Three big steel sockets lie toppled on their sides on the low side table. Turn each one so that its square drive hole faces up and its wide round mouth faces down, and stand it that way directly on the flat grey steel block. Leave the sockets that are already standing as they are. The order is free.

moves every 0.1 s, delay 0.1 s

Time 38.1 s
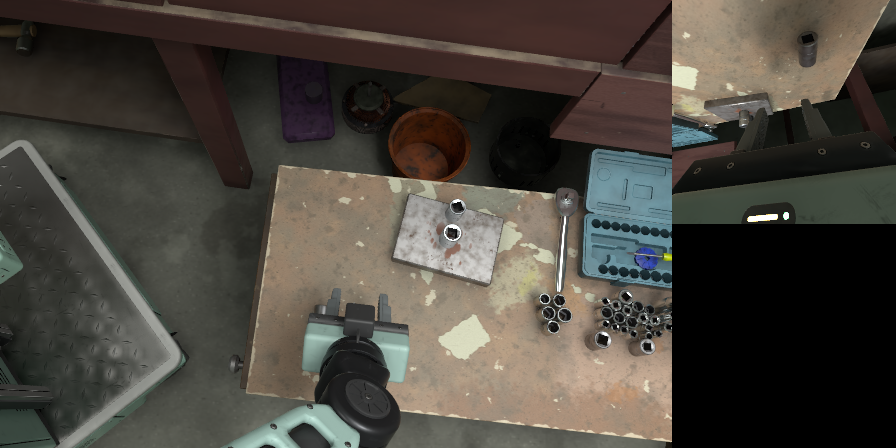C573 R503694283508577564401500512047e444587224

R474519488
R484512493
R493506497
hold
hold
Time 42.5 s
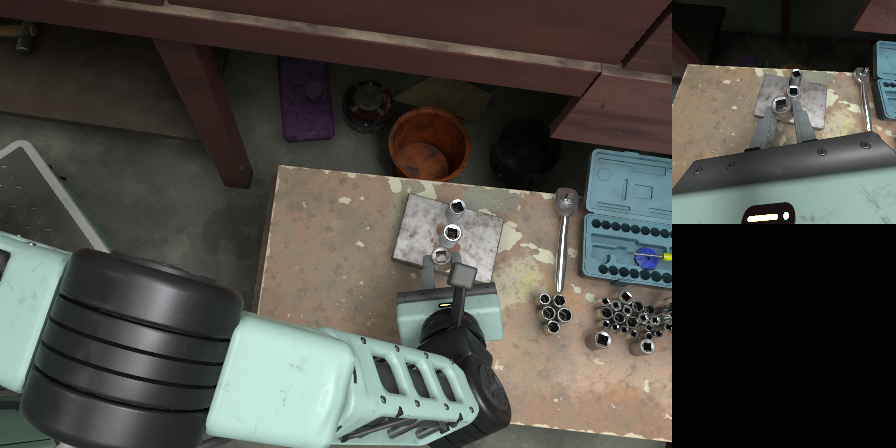C573 R535691298508565575599485502024e471591262

R506516503501507507500
R502507500
R500501500500500500500
R499499500
hold
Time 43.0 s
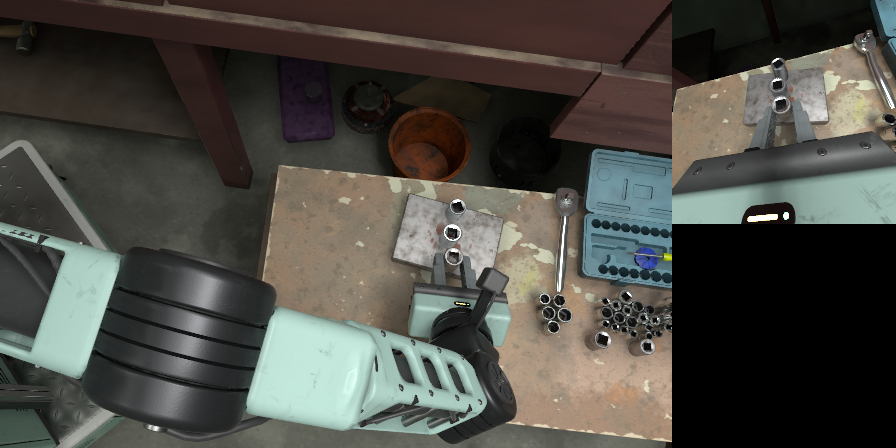C573 R538699299509564576599500488024e474600263

hold
R500502500
R500506500
R499506500
R499504500
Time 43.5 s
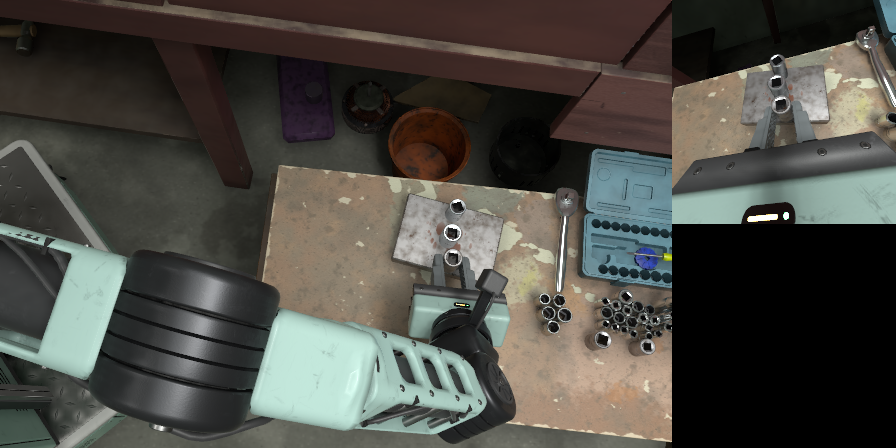C573 R538702299509564576599500489024e475602263

R499502500
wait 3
R499500500
R499502500
R499499500
hold
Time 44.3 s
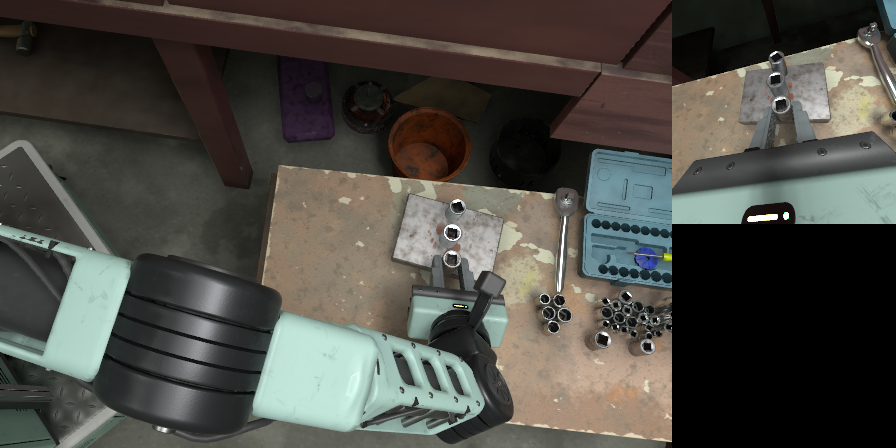C573 R538702299509564576599500488024e475603263

hold
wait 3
R500499500500500500523
hold
hold
hold
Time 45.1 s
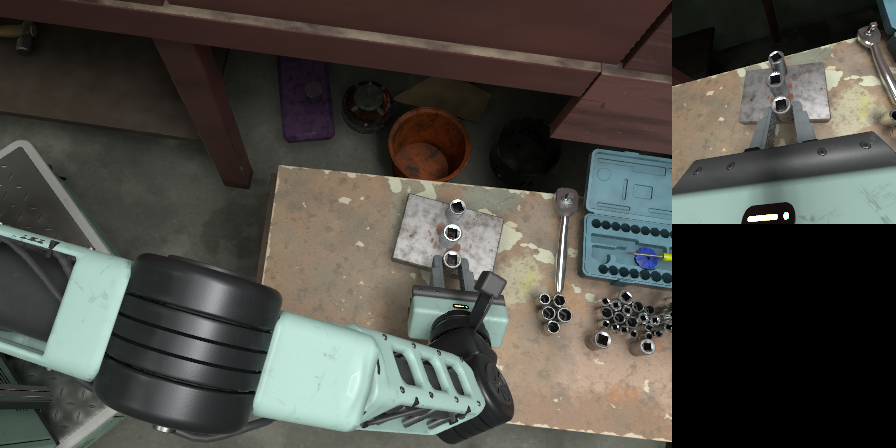C573 R538702299509564576599500488024e475603263

hold
hold
R499498500
R499496499
R499493497
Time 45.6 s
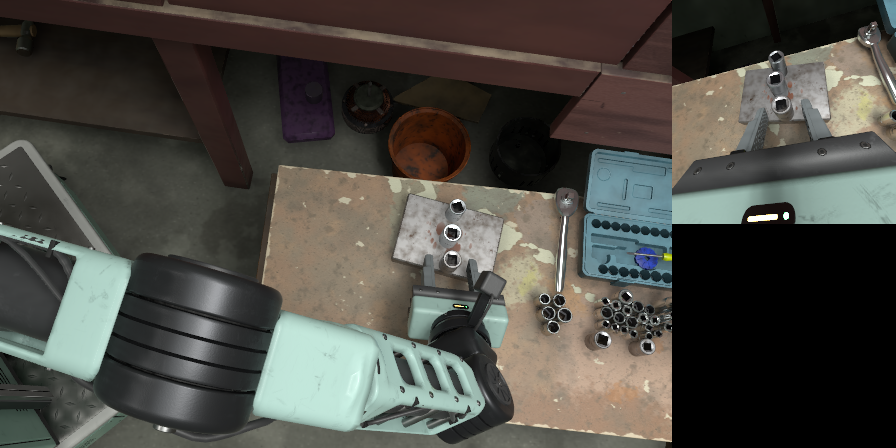C573 R538702299509564576599500488047e475602263

R498484492
R496473485
R492461478
R486454475
R482454477
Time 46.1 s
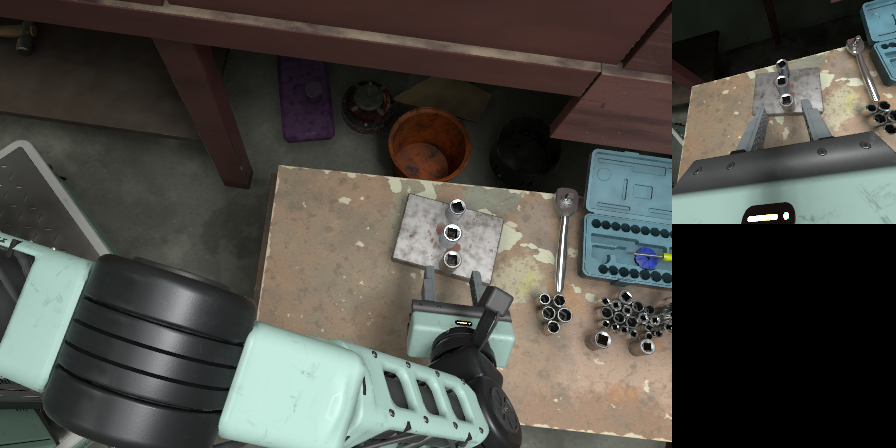C573 R535687290509565576599500488047e470590260

R480458480
R483469485
R488480490
R493490495
hold
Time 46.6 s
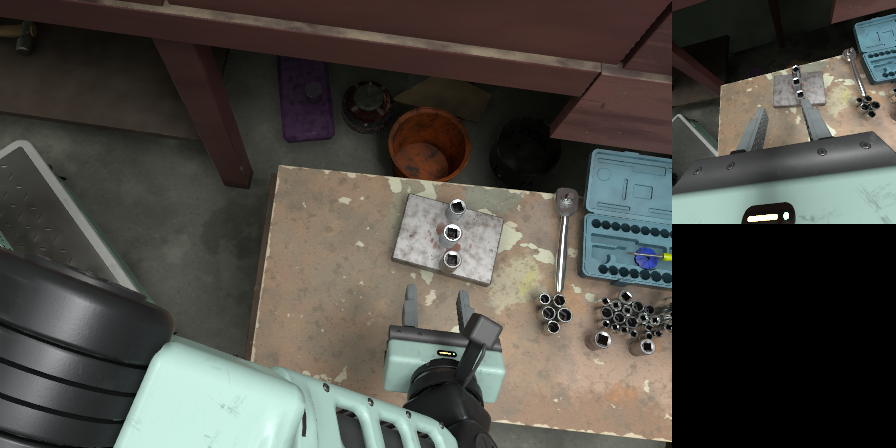C573 R528672283509564576599500488047e462577257

hold
hold
hold
hold
hold
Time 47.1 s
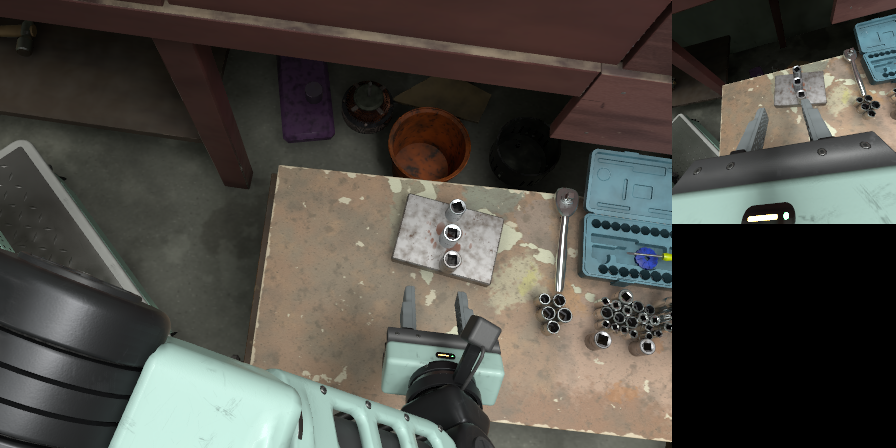C573 R528672283509564576599500488047e462577257

hold
hold
hold
hold
hold
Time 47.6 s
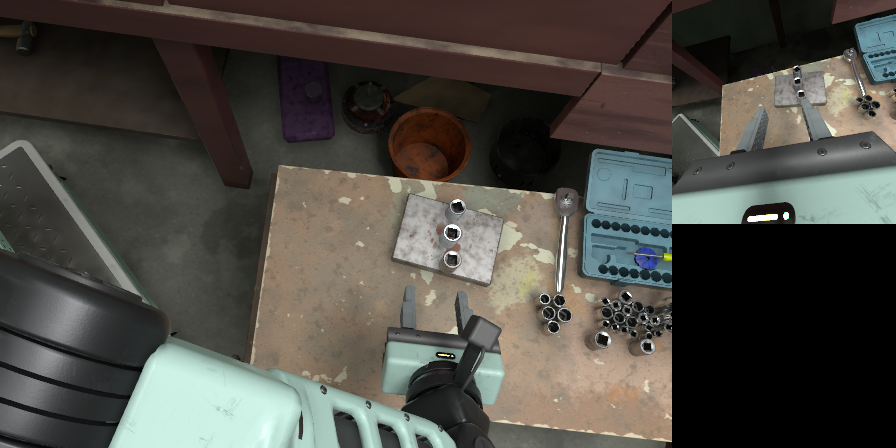C573 R528672283509564576599500488047e462577257

done
